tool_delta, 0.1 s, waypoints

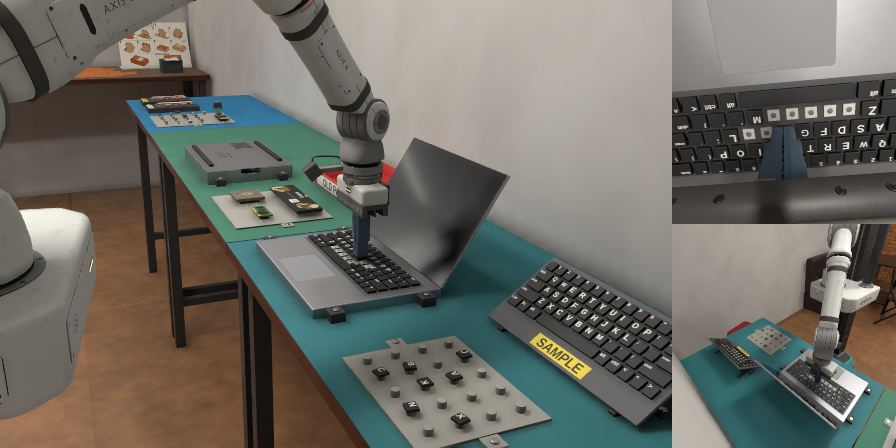R 46 417 1099, 0 100 0, -37 1 93, 0. Base. Camera 1256, 0 32 95, 100 -1 0

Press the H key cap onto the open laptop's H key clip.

R500500510500500501505 B501500500
